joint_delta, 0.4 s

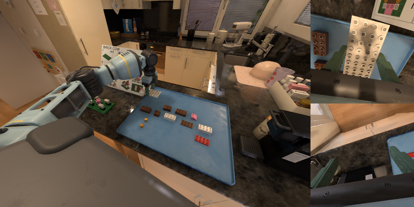R joints 4 118 45 135 128 -89 59, 289 -286 1168, 0 0 -100, 0 100 0, 110. L joints 101 39 -76 66 80 -96 -61, 608 339 986, 0 0 -100, 100 8 0, 63. Torso joints 463. Base. Head 30 43. Camera 150 41 1386, 64 36 -68, 49 -87 0

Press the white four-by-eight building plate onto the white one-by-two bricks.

R498501499501499502500500 L480683510659535495478490 T501 B500500500
